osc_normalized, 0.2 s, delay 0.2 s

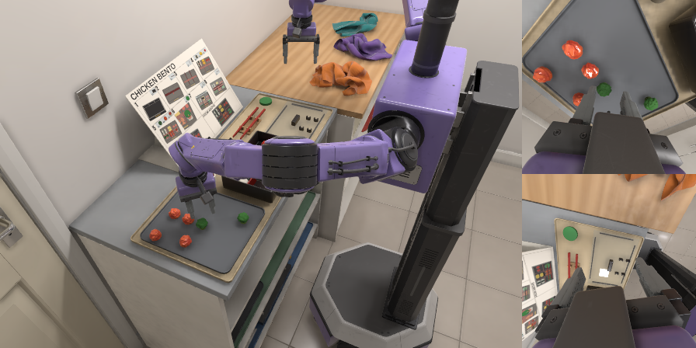R 464 -259 217, 0 0 -100, -93 -37 0, 94. L 502 385 71, 0 0 -100, -74 -67 0, 46. Base. Camera 34 916 850, 34 -64 -69, -90 -43 -4

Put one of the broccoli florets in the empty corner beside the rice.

[0.000, 0.000, 0.000, 0.000, 0.000, 0.000, -1.00, 0.000, 0.000, 0.000, 0.000, 0.000, 0.000, 0.02, 0.000, 0.000, 0.000]
